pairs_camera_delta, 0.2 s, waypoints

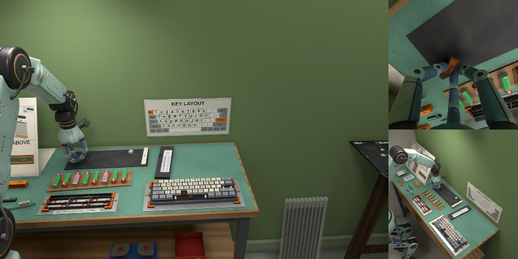R -472 115 1147, -1 87 50, 59 40 -70, 10, tips 0 -21 147, 7 5 146, -7 6 147. Base. Camera 716, 1 -86 -50

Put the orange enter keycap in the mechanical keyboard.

position x=+30 y=-25 z=-24 rotation rx=+0.0 ry=-2.6 rz=-1.5 grip=-9 thumb thumb_x=+0 thumb_y=+4 thumb_z=-2 index index_x=-3 index_y=-3 index_z=-2 middle middle_x=+2 middle_y=-3 middle_z=-2 | base forward=+0 left=+0 turn_left=+0.0
